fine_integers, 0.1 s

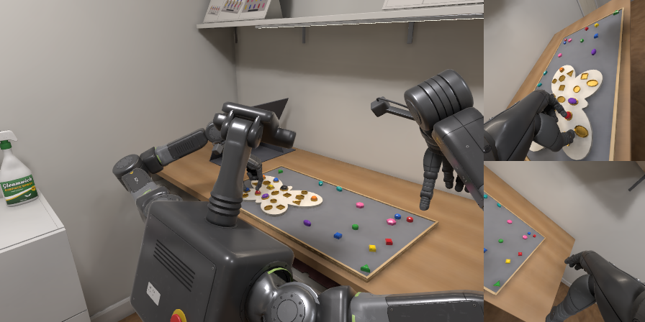R 436 -275 245, 0 0 -100, 100 0 0, 96, tips 15 -12 123, 21 106 124, 4 106 125, -13 107 122, -28 104 102. L 474 325 46, 1 0 -100, -71 71 -1, 16, tips 15 -25 124, 15 -68 125, 7 -43 74, -10 -40 66, -22 -39 59. Base. Camera -215 -515 561, 58 73 -36, 77 -63 -6
43551,-27549,24451,-22204,-22208,42,9600,1496,-1204,12306,2111,10565,12424,395,10633,12532,-1254,10668,12163,-2815,10435,10223,47418,32531,4595,-11994,28933,-32,1591,1526,-2452,12420,1492,-6802,12496,669,-4284,7381,-966,-4023,6581,-2163,-3909,5940,0,0,0

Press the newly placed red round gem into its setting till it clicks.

43585,-27472,24487,-22201,-22207,36,9600,1492,-1200,12307,2112,10562,12425,393,10631,12533,-1256,10666,12164,-2816,10434,10224,47430,32387,5352,-12146,28944,141,2047,1440,-2212,12418,1488,-7264,12510,661,-4304,7355,-972,-4033,6553,-2147,-3899,5937,0,5,1
